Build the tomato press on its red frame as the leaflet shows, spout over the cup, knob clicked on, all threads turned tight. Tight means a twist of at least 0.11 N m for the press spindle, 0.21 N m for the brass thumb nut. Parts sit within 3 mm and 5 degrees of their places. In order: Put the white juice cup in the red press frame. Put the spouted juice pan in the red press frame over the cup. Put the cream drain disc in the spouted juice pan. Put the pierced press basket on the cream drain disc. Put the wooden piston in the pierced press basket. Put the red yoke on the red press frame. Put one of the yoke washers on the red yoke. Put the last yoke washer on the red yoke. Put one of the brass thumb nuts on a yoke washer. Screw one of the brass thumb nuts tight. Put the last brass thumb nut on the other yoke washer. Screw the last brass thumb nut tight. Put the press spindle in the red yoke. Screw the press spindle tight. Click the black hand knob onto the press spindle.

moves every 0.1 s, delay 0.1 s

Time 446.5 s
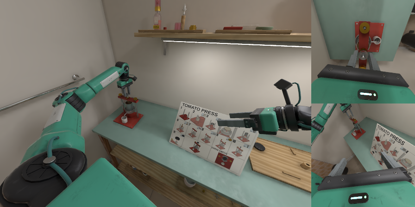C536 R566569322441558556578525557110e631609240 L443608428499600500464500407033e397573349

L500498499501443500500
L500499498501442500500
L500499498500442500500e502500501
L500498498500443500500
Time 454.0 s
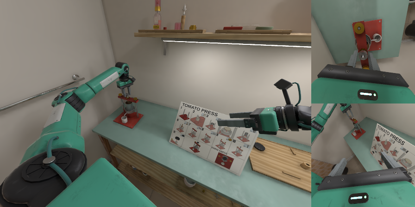C536 R566569322441558556578525557110e631609240 L444609428500600500431500428033e397572349

L500493498
L500487498
L501479498
L501476499501500500500
L500479500505500500500
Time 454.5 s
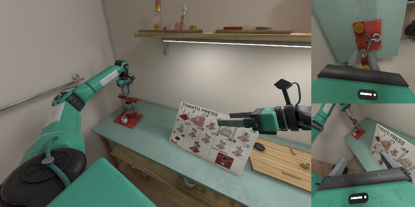C536 R566569322441558556578524557110e631609240 L444603428500600500431500428033e397571350

L499485500510499500500
L499488501515498500500
L499490502518496500500
L500491502518495500500
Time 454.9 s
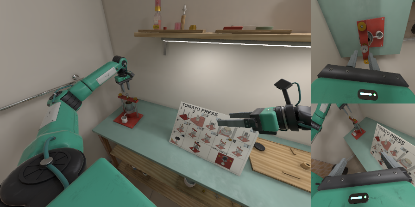C536 R566569322441558556578525557110e631609241 L444597429500599516432512427033e391569345

L500490501518494499500
L500491500515494498500
L500492499512495498500
L500494499507496499500
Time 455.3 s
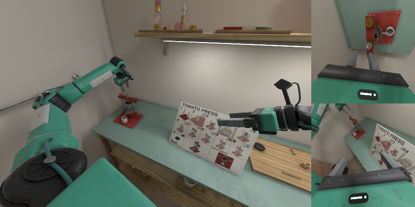C536 R566569322441558556578525557110e631609241 L443594430499592539439530427033e384568340

L500496499504498499500
hold
hold
hold
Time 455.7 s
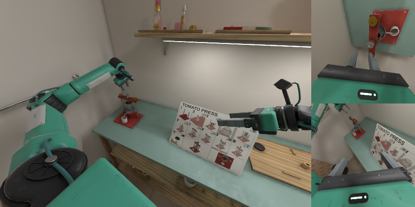C536 R566569322441558556578525557110e631609241 L443593430499590544441535427033e383567339

B500499500
B501495500
L501498498 B503490500
B504485500
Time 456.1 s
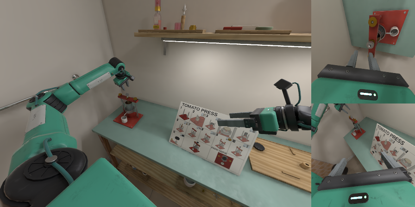C536 R566569322441558556578524557110e631609240 L444593430499590544441535427033e384567339

B505480500
B507475500
B508470500
B509465500
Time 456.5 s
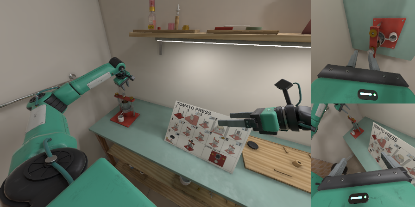C536 R567569322441558556578524557110e631609240 L444593430499590544441535427033e384567339

B511460500
B512456500
B513452499
B514448499
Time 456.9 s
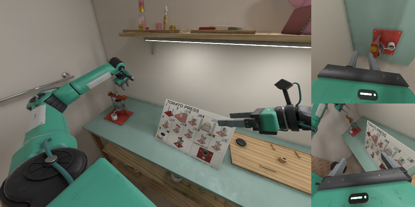C536 R566569322441558556578525557110e631609240 L444593430499590544441535427033e383567339

B515444500
B515440500
B516437500
B517435500
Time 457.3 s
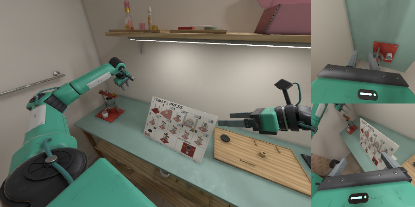C536 R566569322441558556578524557110e631609240 L444593430499590544441535427033e383567339

B518433499
B519431499
B519429500
B519427500
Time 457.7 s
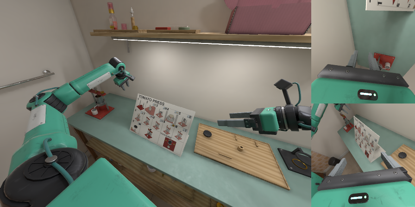C536 R566569322441558556578525557110e631609240 L443593430499590544441535427033e383567339

B519426499
B520426499
B520426500
B520426500
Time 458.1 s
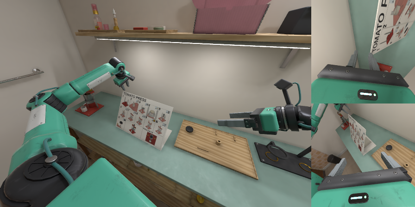C536 R566569322441558556578525557110e630609241 L443593430499590544441535427033e383567339

B520426500
B519427500
B519428500
B519430499
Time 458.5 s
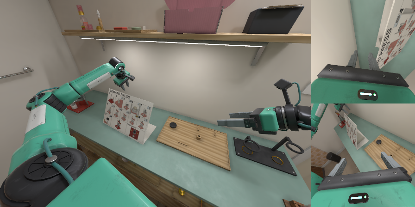C536 R566569322441558556578525557110e630609241 L443593430499590544441535427033e383567339

B518432499
B517435499
B517437500
B516440500
